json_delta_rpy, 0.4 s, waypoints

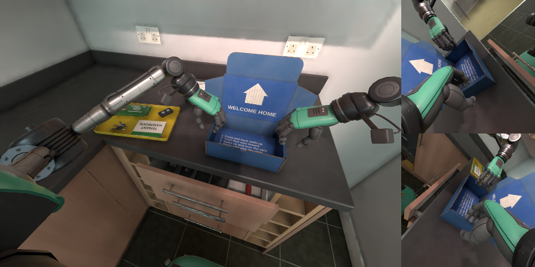R 493 -124 87, 10 3 -99, 3 100 3, 28, tips 15 25 124, 20 69 125, 4 66 123, -13 70 121, -28 72 110. L 494 136 77, 8 0 -100, -4 100 0, 31, tips 15 -25 124, 21 -70 126, 4 -71 126, -12 -71 122, -28 -71 109. Base. Head 18 42. Camera 103 27 453, 67 24 -71, 32 -95 -2

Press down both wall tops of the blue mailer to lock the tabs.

{"right": {"position": {"x": 1.1, "y": -5.5, "z": -17.2}, "rotation": {"roll": -1.7, "pitch": 1.5, "yaw": -0.1}, "grip": 0.36, "thumb": {"thumb_x": 0.2, "thumb_y": 0.0, "thumb_z": 0.0}, "index": {"index_x": 0.1, "index_y": -2.7, "index_z": -0.3}, "middle": {"middle_x": -1.0, "middle_y": 17.1, "middle_z": 7.1}, "ring": {"ring_x": 0.0, "ring_y": 0.1, "ring_z": 0.0}}, "left": {"position": {"x": 3.4, "y": 1.9, "z": 4.5}, "rotation": {"roll": 0.3, "pitch": 0.3, "yaw": 0.1}, "grip": 0.17, "thumb": {"thumb_x": 0.2, "thumb_y": 0.0, "thumb_z": -0.5}, "index": {"index_x": 0.1, "index_y": 5.9, "index_z": -2.0}, "middle": {"middle_x": 0.0, "middle_y": 5.0, "middle_z": -2.0}, "ring": {"ring_x": 0.0, "ring_y": 2.3, "ring_z": -1.0}, "little": {"little_x": 0.1, "little_y": 0.2, "little_z": 0.0}}}
